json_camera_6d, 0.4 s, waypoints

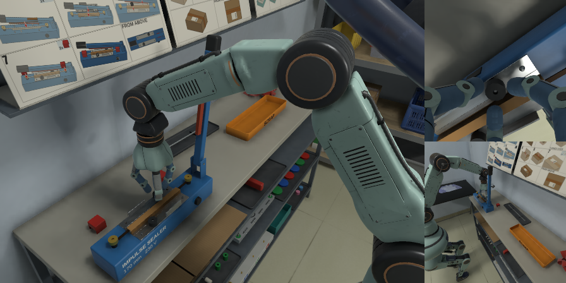R -142 121 803, -2 83 56, 98 14 -17, 28, tips 0 -22 147, 19 11 146, -19 11 147. Base. Camera 1489, 1 -82 -57
{"arm": {"position": [-0.142, 0.121, 0.803], "rotation": [0.215, -0.547, 0.809, 0.976, 0.135, -0.169], "gripper": 0.028, "thumb": [0.000, -0.022, 0.147], "index": [0.019, 0.011, 0.146], "middle": [-0.019, 0.011, 0.147]}, "base": [0.000, 0.000, 0.000]}

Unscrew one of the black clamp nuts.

{"arm": {"position": [-0.142, 0.126, 0.806], "rotation": [0.213, -0.547, 0.809, 0.977, 0.134, -0.167], "gripper": 0.016, "thumb": [0.000, -0.015, 0.147], "index": [0.014, 0.008, 0.146], "middle": [-0.013, 0.008, 0.147]}, "base": [0.000, 0.000, 0.000]}
